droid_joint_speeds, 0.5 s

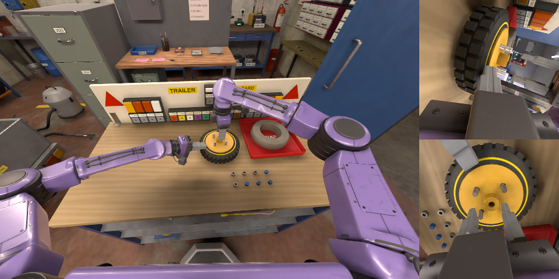R joints 100 18 84 72 -44 -110 -7, 571 -57 117, 0 0 -100, 99 11 0, 42. L joints 80 52 80 108 -50 -12 42, 542 24 67, 38 -85 -36, 15 -33 93, 0. Torso joints 734. Base. Head -1 48. Camera 127 0 569, 67 -1 -74, -1 -100 0

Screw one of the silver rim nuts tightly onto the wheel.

[-0.14, 0.55, 0.31, 1.00, 0.01, -0.23, -1.03, 0.66, 0.00, 0.00, 0.00, 0.00, 0.00, 0.00, 0.00, 1.00, 0.000, 0.000, 0.000, 0.000, 0.00, 0.00]
